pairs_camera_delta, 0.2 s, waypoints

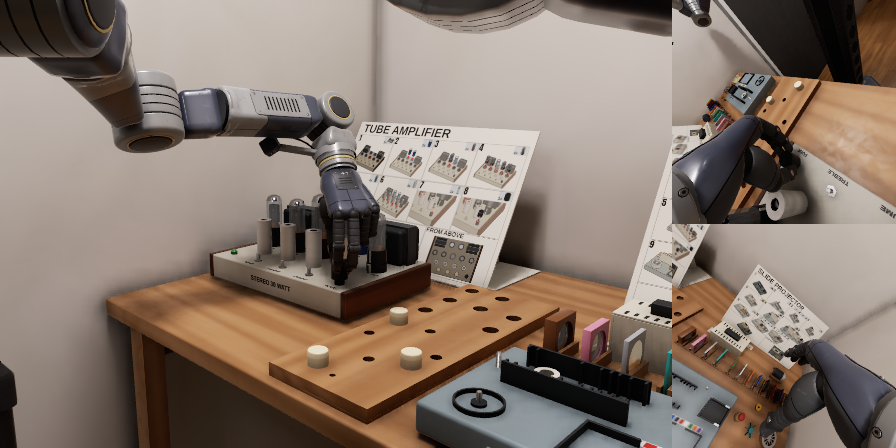R 402 -94 476, 0 98 22, 69 -15 71, 96, tips 15 -12 123, 21 106 124, 4 106 125, -13 107 122, -28 104 102. L 6 56 941, 0 98 22, -30 -21 93, 18, tips 17 -30 124, 24 -62 125, 7 -62 125, -10 -40 59, -21 -40 54. Base. Camera 342, 0 -98 -22

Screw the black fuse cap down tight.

R: position x=+0 y=+0 z=+0 rotation rx=+0.0 ry=+0.0 rz=+0.1 | L: position x=+0 y=-1 z=+0 rotation rx=+0.1 ry=-0.2 rz=+0.1 grip=-15 thumb thumb_x=-2 thumb_y=-8 thumb_z=-2 index index_x=-1 index_y=+5 index_z=-1 middle middle_x=-1 middle_y=+4 middle_z=-1 ring ring_x=+0 ring_y=-1 ring_z=-2 little little_x=+0 little_y=-1 little_z=-1 | base forward=+0 left=+0 turn_left=+0.0
